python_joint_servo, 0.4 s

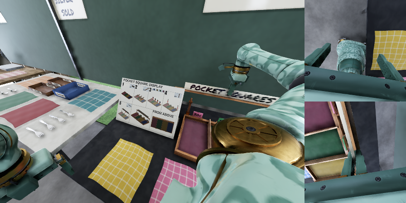R joints 82 118 -71 68 136 -118 -24, 133 -763 1032, -1 0 -100, 28 -96 0, 6. L joints 115 21 -107 106 128 -90 109, 440 53 961, 0 0 -100, 0 -100 0, 110. Torso joints 284. Base. Head -50 35. Camera 145 -68 1336, 53 -63 -57, -77 -64 0
right.servo_j([1.429, 2.062, -1.247, 1.192, 2.374, -2.066, -0.427])
right.gripper.move(0.006)
left.servo_j([2.010, 0.365, -1.860, 1.859, 2.232, -1.575, 1.898])
left.gripper.move(0.110)
torso.move(0.284)
base.move(0.000, 0.000, 0.000)
head.move(-0.874, 0.612)

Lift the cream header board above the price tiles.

right.servo_j([1.523, 2.190, -1.323, 1.247, 2.360, -2.083, -0.498])
right.gripper.move(0.000)
left.servo_j([2.004, 0.364, -1.862, 1.857, 2.226, -1.572, 1.897])
torso.move(0.286)
